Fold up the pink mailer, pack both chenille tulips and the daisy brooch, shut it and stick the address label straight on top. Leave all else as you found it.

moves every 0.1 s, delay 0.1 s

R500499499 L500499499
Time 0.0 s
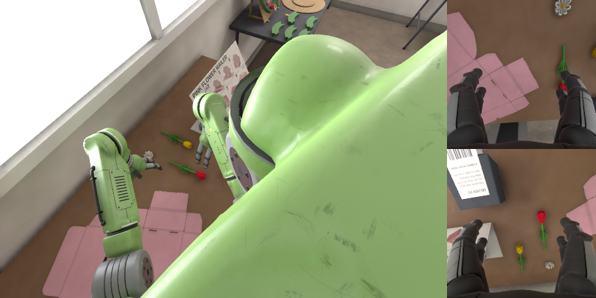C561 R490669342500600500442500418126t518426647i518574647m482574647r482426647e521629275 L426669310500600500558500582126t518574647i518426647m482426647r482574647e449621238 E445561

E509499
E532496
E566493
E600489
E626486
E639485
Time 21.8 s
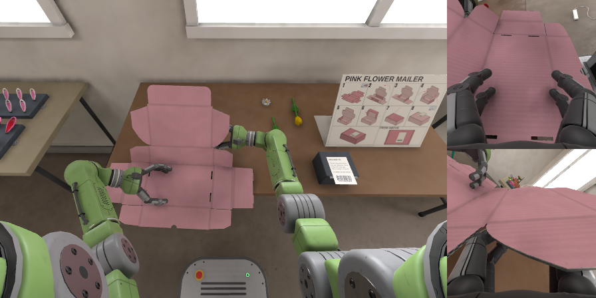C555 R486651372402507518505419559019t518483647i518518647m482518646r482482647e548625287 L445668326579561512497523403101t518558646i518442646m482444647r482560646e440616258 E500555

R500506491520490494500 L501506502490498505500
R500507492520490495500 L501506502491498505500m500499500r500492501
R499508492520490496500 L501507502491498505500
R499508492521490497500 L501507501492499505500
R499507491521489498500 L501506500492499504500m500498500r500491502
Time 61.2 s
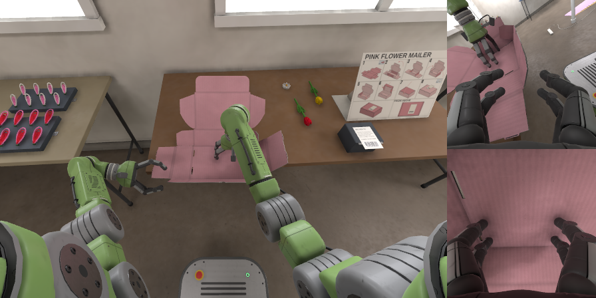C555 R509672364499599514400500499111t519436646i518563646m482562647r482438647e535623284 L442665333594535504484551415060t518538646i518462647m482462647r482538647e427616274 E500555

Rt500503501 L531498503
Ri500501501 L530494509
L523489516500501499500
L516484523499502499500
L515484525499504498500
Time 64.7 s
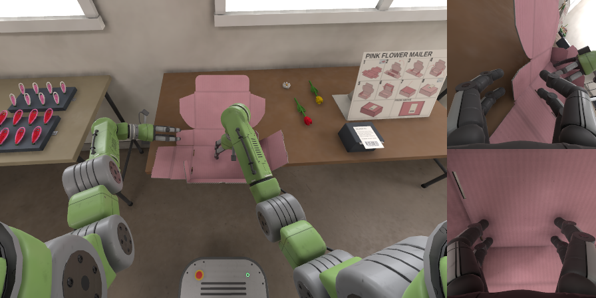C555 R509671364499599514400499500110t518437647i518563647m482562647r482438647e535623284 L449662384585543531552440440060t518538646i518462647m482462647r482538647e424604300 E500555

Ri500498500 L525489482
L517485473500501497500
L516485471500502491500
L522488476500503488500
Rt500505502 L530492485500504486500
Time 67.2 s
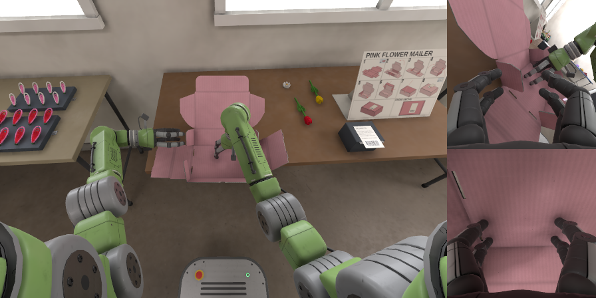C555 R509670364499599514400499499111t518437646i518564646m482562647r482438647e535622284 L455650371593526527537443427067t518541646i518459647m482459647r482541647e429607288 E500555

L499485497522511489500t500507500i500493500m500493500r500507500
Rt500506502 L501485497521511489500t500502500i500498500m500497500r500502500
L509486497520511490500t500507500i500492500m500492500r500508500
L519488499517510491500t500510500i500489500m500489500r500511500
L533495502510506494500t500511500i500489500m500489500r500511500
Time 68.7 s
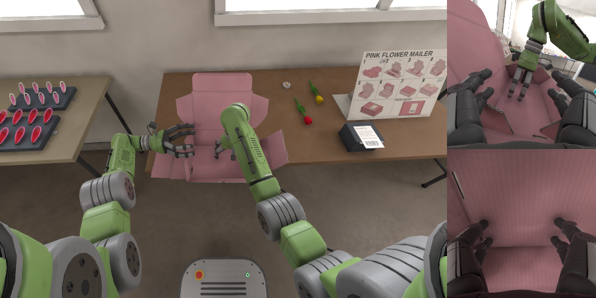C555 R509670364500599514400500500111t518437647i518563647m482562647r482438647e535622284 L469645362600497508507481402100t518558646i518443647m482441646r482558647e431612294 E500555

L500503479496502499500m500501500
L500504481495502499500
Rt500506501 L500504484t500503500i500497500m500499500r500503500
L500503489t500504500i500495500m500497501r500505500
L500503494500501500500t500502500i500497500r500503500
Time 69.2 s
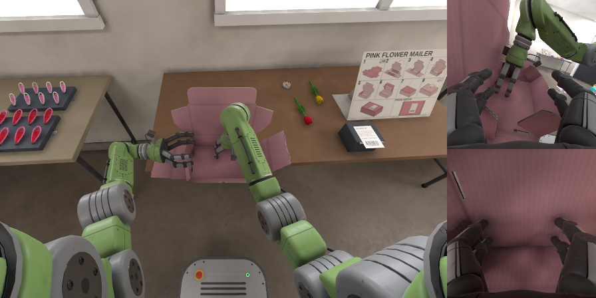C555 R509670364500599514400500500111t518437647i518563646m482562647r482438647e535622284 L469646353600497506505477403101t518559646i518442647m482441646r482558647e433613286 E500555

Ri500495501 L501502496502501500500t500505500i500495500m500494500r500505500
L501502497503500500500t500502500i500498500m500497500r500502500
L501502497503500500500t500506500i500493500m500492499r500506500
L500502497502500500500t500501500i500498500m500496500r500502500
L500502496502500500500t500506500i500494500m500491499r500506500
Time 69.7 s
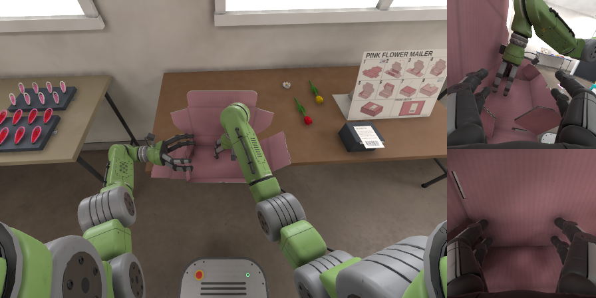C555 R509670364500599514400500500111t518437646i518563646m482562647r482438647e535622284 L469647350600497505504481402113t518564646i518436647m482435647r482564647e433614285 E500555

L501502497502500500500t500501500i500499500m500496500r500501500
Ri500495502 L501501498t500501500r500501500
Lt500496500i500503500m500502500r500498500
L500501501i500503500m500505500r500497500
Lt500495500i500504500m500505500r500496500
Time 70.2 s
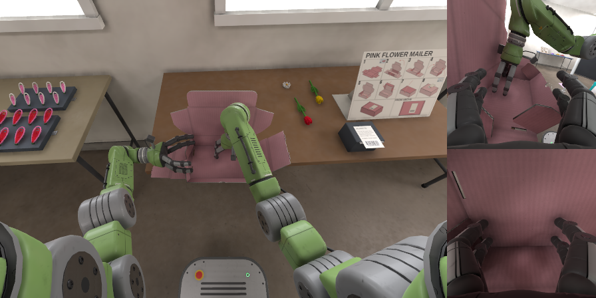C555 R509670364500599514400500500111t518437646i518563646m482562647r482438647e535622284 L469648349600497505504484401117t518566646i518433647m482429646r482567647e434614284 E500555

Lt500497500i500504499m500505500r500496499
L501500501i500504500m500505500r500496500
Ri500494502 Lt500499500i500504500m500505500r500496500
Rt500506502 Lt500498500i500505500m500505500r500495500
L500501501t500497500i500505500m500505500
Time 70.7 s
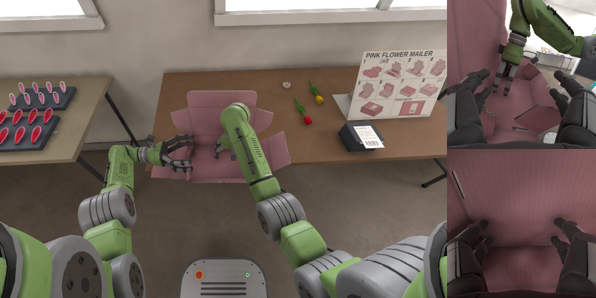C555 R509670364500599514400500500111t518437646i518563646m482562647r482438647e535622284 L469648350600497505504484401107t518562647i518439647m482437646r482561647e433614284 E500555

L500501501499500500500t500495500i500505500m500505500r500496500
Lt500497500i500505500m500506500r500495500
L501500501t500495500i500505500m500506500r500495500
Lt500493500i500505500m500506500r500495500
Lt500495500i500505500m500506500r500495500
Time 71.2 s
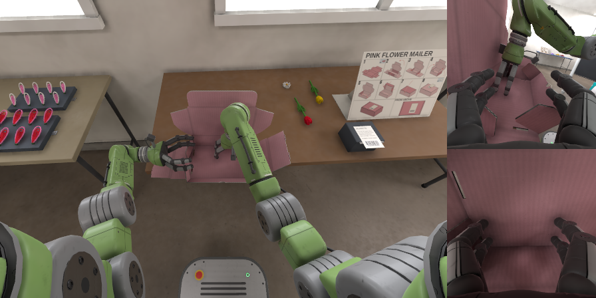C555 R509670364500599514400500500111t519437647i518563647m482562647r482438647e535622284 L469648350600497505504483402093t518556647i518447647m482444646r482554647e433614285 E500555

L500501501499500500500t500493500i500505500m500506500r500495500
Lt500497500i500505500m500506500r500495500
L500500501t500493500i500505500m500506500r500495500
L501500501t500497500i500505500m500506500r500495500
L501501502t500493500i500505500m500506500r500495500
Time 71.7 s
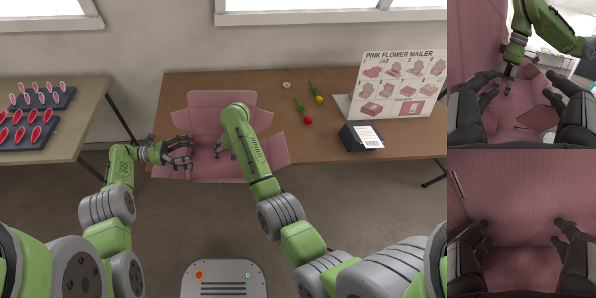C555 R509670364500599514400500499111t519437647i518563647m482562647r482438647e535622284 L469648351600497505504483402077t518547647i518454647m482452646r482547647e433614286 E500555

Rt499506501 L501501502t500497500i500505500m500506500r500495500
L500501502t500493500i500505500m500506500r500495500
L500501502t500496500i500505500m500505500r500495500
L501501502t500495500i500505500m500505500r500495500
L501501502t500495500i500505500m500505500r500495500
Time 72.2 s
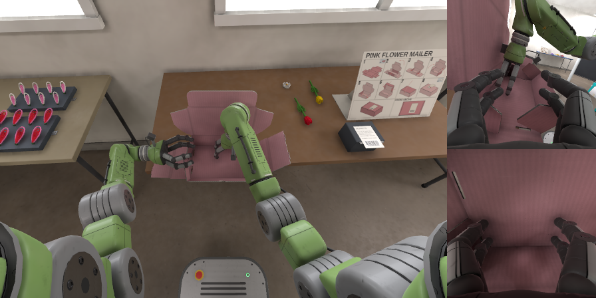C555 R509670364500599514400500500111t518437647i518563647m482562647r482438647e535622284 L469648352600497505504483402063t518539647i518461647m482460646r482540647e433614287 E500555

Lt500495500i500505500m500505500r500495500
L500501502t500495500i500505500m500505500r500495500
Rt500505501 L501502502t500495500i500505500m500505500r500495500
L501502502501499500500t500495500i500505500m500505500r500495500
Ri500494501 L501502502t500495500i500505500m500505500r500495500
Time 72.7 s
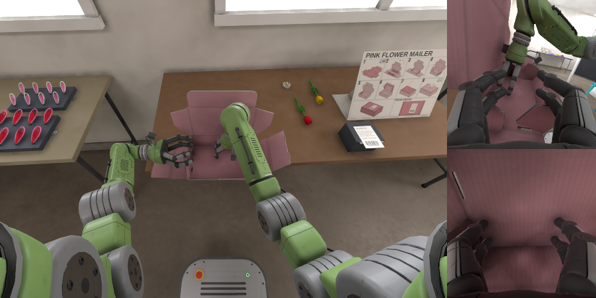C555 R509670364500599514400500500111t518437647i518563647m482562647r482438647e535622284 L469649353600497505504482402050t518533647i518467647m482466646r482535647e432614288 E500555

Lt500495500i500505500m500504500r500495500e504526491
L501502501t500495500i500505500m500504500r500495500
L501503502501500500500t500495500i500505500m500507500r500493500
Rt500506501 L501503502502500500500t500495500i500505500m500504500
L501503501502500500500t500495500i500505500m500506500r500493500
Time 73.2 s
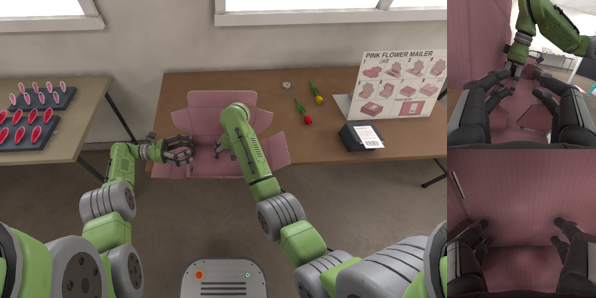C555 R509670364500599514400500500111t518436647i518563646m482562647r482438647e535622284 L469649354600497506505484401034t518524647i518475647m482474646r482527647e432614288 E500555

L501503501502500500500t500495500i500505500r500495500
L501504501503500500500t500495500i500505500m500506500r500495500
L501504501504500500500t500495500i500505500r500495500
L501504500504500500500t500495500i500505500m500506500r500495500
L501504500505500501500t500495500i500505500r500495500
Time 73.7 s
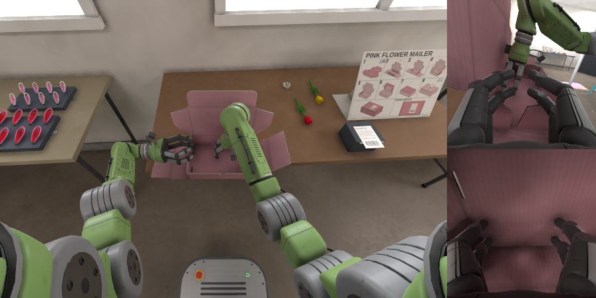C555 R509670364500599514400500500111t518436646i518563646m482562647r482438647e535622284 L469650355600497506505488401021t518517647i518481647m482480646r482519647e432615290 E500555

Ri500495502 L502504500506500501500t500495500i500505500m500504500r500496500
L502505500506500500500t500495500i500505500m500504500r500496500
L501505500506500500500t500495500i500505500m500504500r500496500
L501504500t500495500i500505500m500504500r500497501
Lt500495500i500505500m500504500r500497501
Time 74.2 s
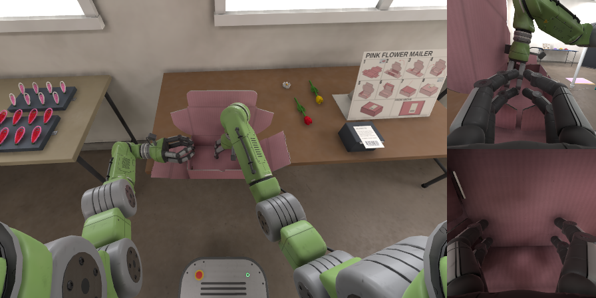C555 R509670364500599514400500500111t518437646i518563647m482562647r482438647e535622284 L469651356600497505505498400005t518509647i518489647m482487646r482508646e432615290 E500555

Ri500494502 Lt500496500i500505500m500504500r500497501
Li500505500m500504500r500497500
Lm500505500
Lm500505500
Rt501506502 Lm500506500r500499500
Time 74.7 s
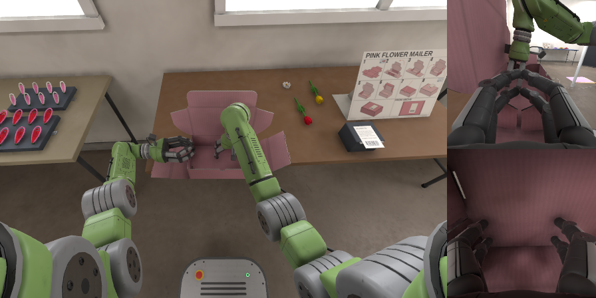C555 R509670364499599514400499500111t518437646i518563647m482562647r482438647e535622284 L469651356600497505505499400000t518506647i518493648m482490647r482505647e432616290 E500555

R501505497t500507501i500495501m500498500r500502500 Lt500497499i500505498m500504499r500497499
R501487492506500500500t500510502i500488502m500490502r500510502 Lt500494498i500508497m500506497r500494498
R501465486512500500500t500525501i500465501m500466501r500534501 Lt500495498m500504497
R502446483516500500500t500536497i500446493m500446493r500554493 Lr500494498
R506445482515501501500t500534495i500451489m500450489r500550489 Li500507497
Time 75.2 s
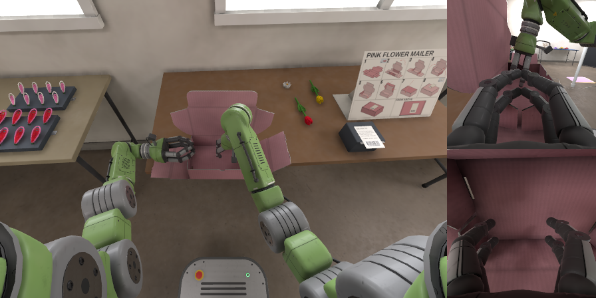C555 R509661360499597524400500499073t518454648i518543649m482543649r482457649e536623278 L469651355600497505505499400000t518505647i518493648m482493646r482506647e432615289 E500555

R520453482511501506500t500483498i500520498m500520498r500481498
R536464483507501511500t500484501i500528503m500528503r500472503 Lt500496498
R549473483504500514500t500478501i500535504m500535504r500465504
R554479483502500516500t500502500i500508500m500507500r500492500
R555481483501500516500t500498500i500506500m500506500r500494500 Lr500495497
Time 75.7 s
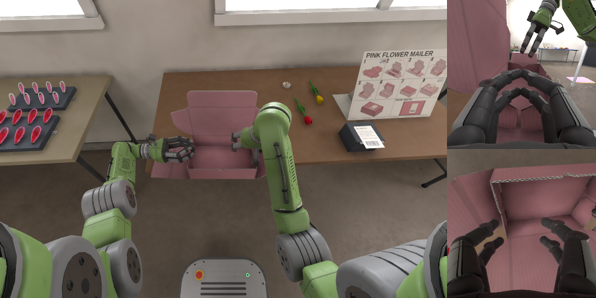C555 R521642353487591539401486500070t518455647i518541647m482542647r482459647e545624264 L469651356600497505505499400000t518505647i518493648m482493646r482505647e432616290 E500555

R555483484501501517500t500502500i500499500m500499500r500501500 Lt500496498
R557488486500500519500t500502499i500495499m500496499r500505499e516496492
R558495488499499523500t500509499i500485498m500485498r500515498 Lt500497498i500506497
R558506493497498528500t500504500i500497500m500497500r500503500
R555516498496497531500t500506500i500492500m500492500r500508500 Lm500503498r500496498
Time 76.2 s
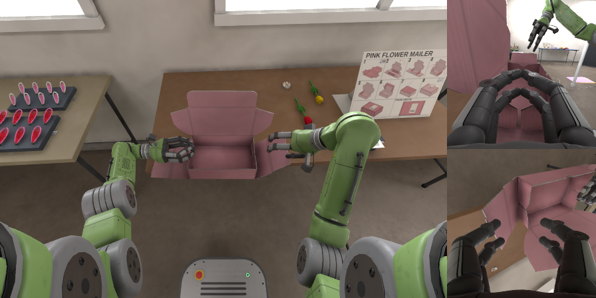C555 R552635345453579539414450499061t518460646i518537646m482537646r482463646e554622257 L469651356600497505505499400000t518506647i518494647m482493646r482505646e432616290 E500555

R548526501496496532500t500518497i500477495m500477495r500523495
R540533501496496533500t500505500i500495500m500495500r500505500
R524544500495494532500t500504501i500499501m500499501r500501501
R508548499495493529500t500502501i500499501m500498501r500501501 Lt500497498i500505498m500502499
R489537496496493521500t500501501i500501501m500501501r500499501 Lr500496498
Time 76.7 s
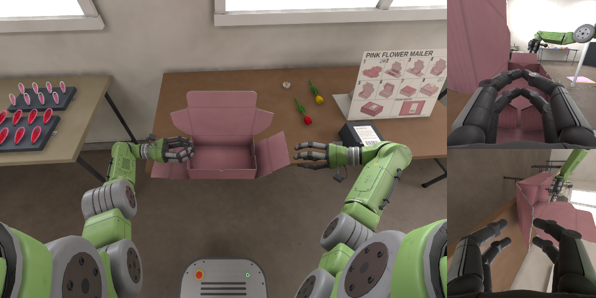C555 R570651345414542527456410499043t518469646i518528646m482529646r482472646e571619269 L468651356600497506506499400000t518506647i518494647m482493646r482505646e431616290 E500555

R475518495497494512500t500504499i500493499m500493499r500506499
R468498498498495507500t500499500i500503501m500503501r500497501
R469486502499496507500t500498500i500505500m500505500r500495500 Lm500501499r500496498
R469483506499496507500t500495501i500508501m500508501r500493501 Li500504498
R468486506498495506500t500498500i500504500m500504500r500497500
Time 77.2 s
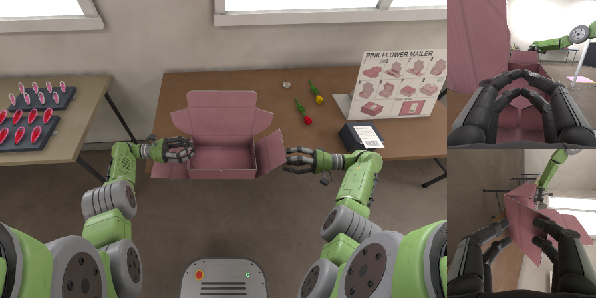C555 R559655344405525518475403499039t518472646i518527646m482527646r482473646e573619274 L469651356600497506505499400000t518506646i518494647m482493646r482505646e432616290 E500555

R466490505498494505500t500495500i500506500m500505500r500495500 Lt500497498
R466492504499494505500i500505500 Lm500501499r500497498
R465496502499494504500i500506500 Li500504498
R466498501499495501500
R471499501499496494500i500504500
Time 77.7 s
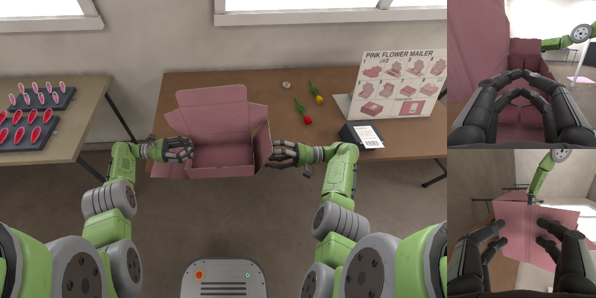C555 R542650346402516507484401500052t518466647i518533646m482534647r482466646e567619277 L468651356600497506505499400000t518507646i518494647m482493645r482505646e431616290 E500555

R478498500500498486500i500503501
R484498500500499479500 Lt500498499r500497499
R488498499500500475500i500501501 Lm500501499
R489500500500500473500i500500501
R488502500500500472500m500501500
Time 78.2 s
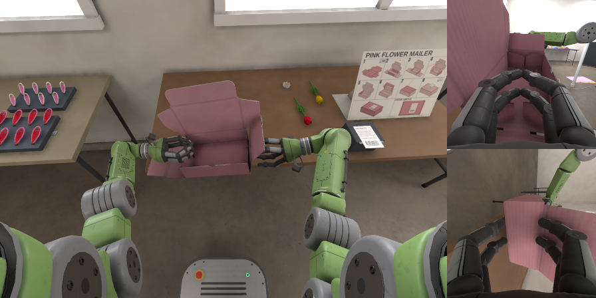C555 R531650347410544503456410500054t518465647i518535646m482534646r482466646e561619273 L468650356600498506505499400000t518507646i518494646m482492645r482505646e431615290 E500555

R487503500500500472500
R487504500500501472500m500504501
R488505501500501471500e485501497
R488506500500500471500m500507501e485501500
R488508500500500471500i500507502m500509501e484502501 Le502504499
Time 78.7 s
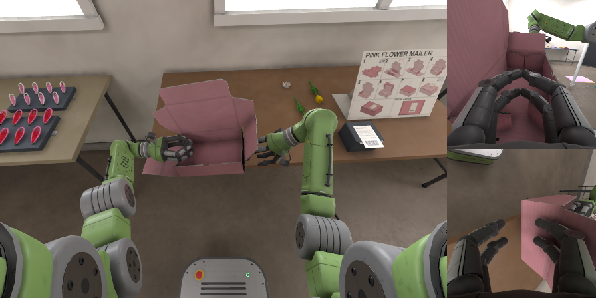C555 R528651347440580504420440500050t518465647i518531646m482530646r482466646e554617271 L468649357600499505505498400000t518507646i518494646m482492645r482505646e431615291 E500555

R489509500500500471500m500508501 Lr500497499
R493507500500500471500i500501500
R496507498500500472500t500503500i500496499m500498500r500503500
R498508498501500474500i500494499m500495499 Lm500503500
R499509499501500478500t500505500i500494499r500505500 Lr500497499
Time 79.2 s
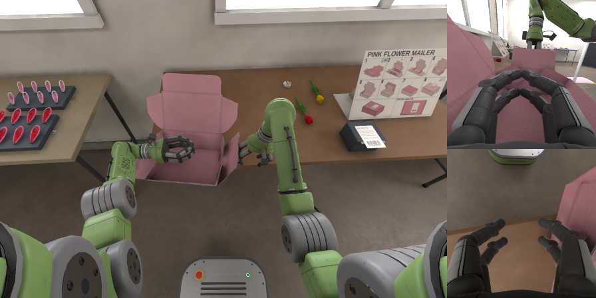C555 R526656346485599503401485500053t518466647i518535647m482537647r482467646e547616271 L469651355600497505505498400000t518507646i518494646m482491645r482505646e432615289 E500555

R501510499500500485500t500505500i500495500m500495500r500504500 Lm500503499
R502511499500500492500t500505500i500495500m500495500r500505500
R503511499t500505500i500495500m500495500r500505500
R504510499500500499500t500505500i500495500m500495500r500505500 Lm500503499
R505508499500500502500t500505500i500495500m500495500r500505500
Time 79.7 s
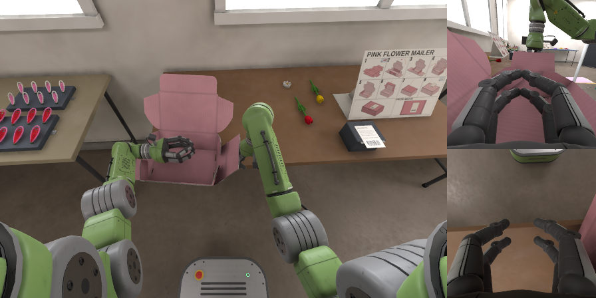C555 R527662346504600503400504500038t518474647i518528647m482530647r482473646e543618271 L469651355600497505505498400000t518507646i518494646m482492645r482505646e432615289 E500555

R504506499501500505500t500505500i500495500m500495500r500505500 Li500503498r500496499
R505505499501500506500t500504500i500495500m500495500r500505500
R505504499500500506500t500505500i500495500m500495500r500505500
R505503500500500503500t500505500i500495500m500495500r500505500
R504502499500500499500t500505500i500495500m500495500r500505500
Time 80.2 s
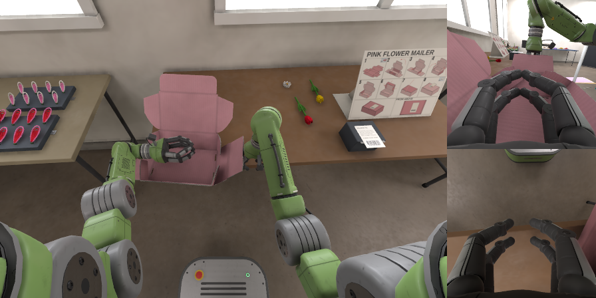C555 R529665346496600504400496500023t518481647i518520647m482522647r482480646e545620270 L469651355600497505505498400000t518507646i518494646m482492646r482505646e432615289 E500555

R505501499t500504500i500495500m500495500r500505500
R505500499500500498500t500505500i500495500m500495500r500505500
R504498499t500504500i500495500m500495500r500505500
R502496499500500500500t500505500i500495500m500495500r500505500
R501494499500500502500t500505500i500495500m500495500r500505500
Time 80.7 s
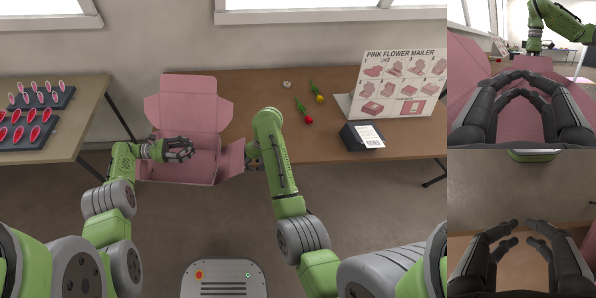C555 R531665346499600504400499500010t518488647i518514647m482516647r482486646e545621270 L469651355600497505505498400000t518507646i518494646m482492646r482505646e432615289 E500555

R501493499t500505500i500495500m500495500r500505500
R501495499500500502500t500505500i500495500m500495500r500505500
Rt500504500i500495500m500495500r500505500
Ri500495500m500495500r500504500
Rt500501500i500498499m500499500r500501500
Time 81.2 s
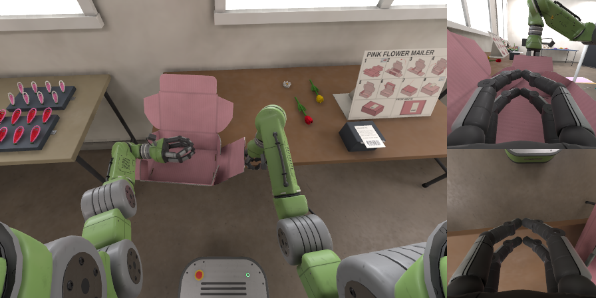C555 R531663346496600503400496500000t518494647i518508647m482509647r482494647e545620270 L469651355600497505505498400000t518507646i518494646m482492646r482505646e432615289 E500555

Rt500505498i500493497m500494498r500506498
Rm500494497r500506497
R500499499500500499500i500493497
R500501499500500497500t500502498i500495498m500497498r500503498
R500502499500500495500t500497499i500500498m500501499r500498499
R500504499500500494500t500494500i500503499m500503500r500495500
R499505499501500494500i500504500m500503500r500495500
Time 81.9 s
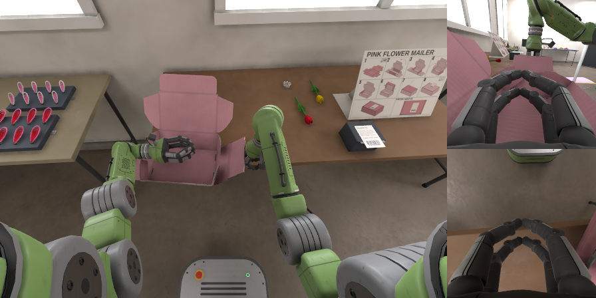C555 R531663346500600503400500500000t518494647i518507647m482508646r482494646e545620271 L469651355600497505505498400000t518507646i518494646m482492646r482505646e432615289 E500555

R499506499501500495500
R500505500500500496500t500498500i500503501m500503501r500496501
R501503499500500499500t500493499i500508500m500508500r500492500
R501500499500500502500t500488500i500512500m500512500r500488500
Li500504499m500504499
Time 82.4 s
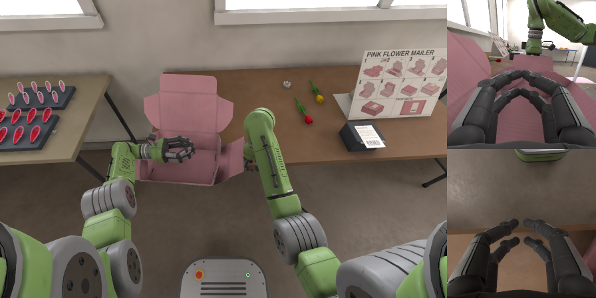C555 R531666346507600504400507500009t518487647i518512647m482512647r482488647e543621271 L469651355600497505505498400000t518507646i518494646m482492646r482505646e432615289 E500555

Ri500507500r500493500 Lr500496498
hold
hold
R510488499505500501500t500498500i500503500m500503500r500497500e504497492 L498484499500498506500
R519475499509500501500 L492469498499495512500t500500499i500501499m500502499r500499499e507495473
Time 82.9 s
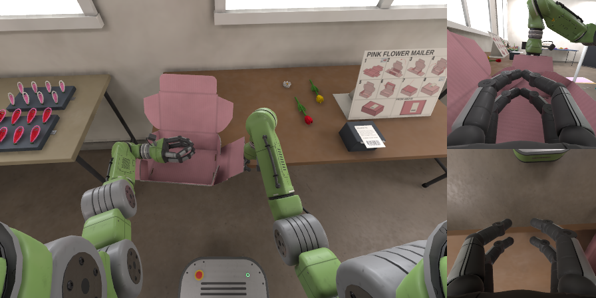C555 R531666346505600504400505500030t518477647i518523647m482522646r482477646e544621271 L469651355600497505505498400000t518507646i518494646m482492646r482505646e432615289 E500555

R518459496513500501500t500492500i500508500m500508500r500492500 L478469496499493513500t500508500i500492500m500494500r500508500
R509451494515500501500t500498500i500502500m500502500r500498500 L463484495498492509500i500492501m500496501r500508501
R500444496516500501500t500494500i500506500m500506500r500494500 L454491498499492506500t500511501i500488501m500491501r500512501
R491449498515500501500t500498500i500502500m500502500r500498500 L451495498499492505500t500505501i500493501m500495501r500507501
R474464501510501500500t500493500i500508500m500508500r500492500 L451495498499491505500t500508500i500491500m500491500r500510500
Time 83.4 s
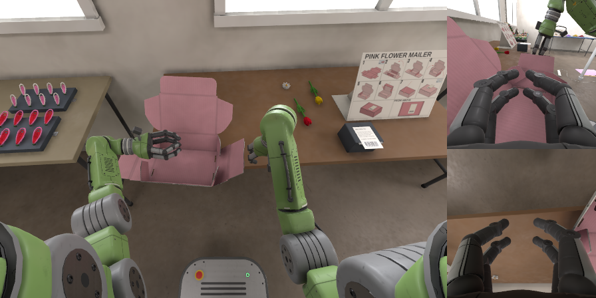C555 R536648346503596526400503501041t518472647i518528647m482528647r482472646e546621262 L455643355597514517517498402013t518515646i518486647m482487647r482512647e430614280 E500555

R458480503506502500500t500498500i500502500m500502500r500498500 L456495498499492505500t500510500i500489500m500488500r500512500
R447493504503501501500t500494500i500507500m500507500r500493500 L472497498499495503500t500514500i500485500m500484500r500516500
R444498505501501502500t500498500i500502500m500502500r500498500 Lt500516500i500483500m500482500r500518500
R444501505500501501500t500493500i500507500m500508500r500493500 Lt500517500i500482500m500482500r500518500
R445501505501501501500t500498500i500502500m500502500r500498500 Lt500518500i500482499m500482499r500518499
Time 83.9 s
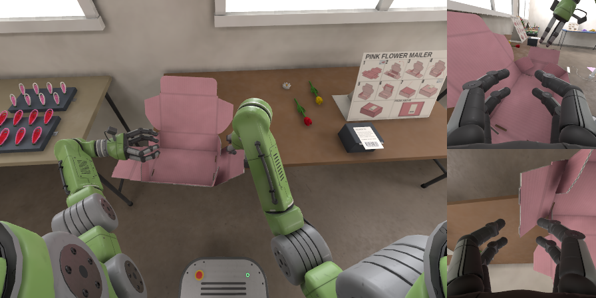C555 R516638348503593536400502503055t518465647i518535647m482535647r482465647e541617264 L437642355594521527528498404047t518532646i518469647m482470647r482531647e425612278 E500555

R445502505501501502500t500493500i500507500m500507500r500493500e475495516 Lt500518500i500481499m500481499r500519499
R445502504501502502500t500498500i500502500m500502500r500498500e472494517 Lt500515500i500483500m500483500r500517500
R444501505t500493500i500508500m500507500r500493500e470492517
R446503505500501502500t500498500i500503500m500503500r500497500e470490517
R453514508496501502500t500493500i500508500m500508500r500492500e473490518
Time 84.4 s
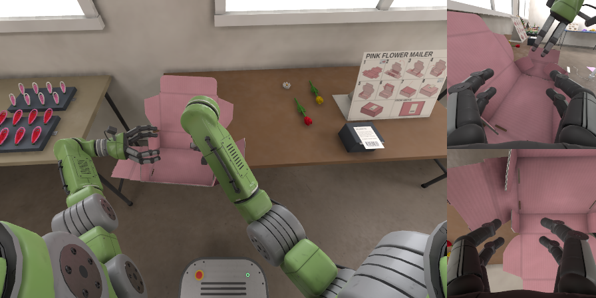C555 R487638351504593537400502507067t518458647i518541647m482541647r482459647e527613273 L438641355594521527528498404097t518556647i518444647m482444647r482556647e425611278 E500555

R464528510492501502500t500490500i500511500m500511500r500489500e478493522 Lt500501500e499499501
R481542512488500502500t500486500i500514500m500514500r500486500
R495551513486500503500
R502554510488500503500
R503553506492499502500
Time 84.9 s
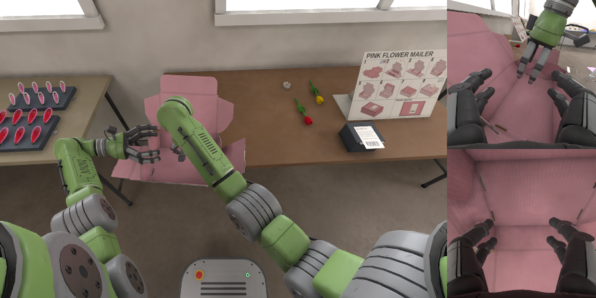C555 R471654356503598522400501508097t518443647i518556647m482556647r482444647e517609284 L438641354594521527528498404100t518558647i518442647m482442647r482558647e425611277 E500555

R503541502496499501500
R502525500
R502511500
hold
R503504499
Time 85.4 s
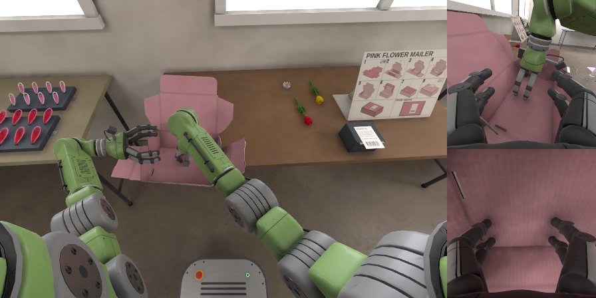C555 R471670358501599514400500507100t518442647i518558647m482558647r482442647e517612287 L438640354594521527528498404100t518558647i518442647m482442647r482558647e425611278 E500555

hold
Rt500500499
hold
R506504499i500501500
R512504500
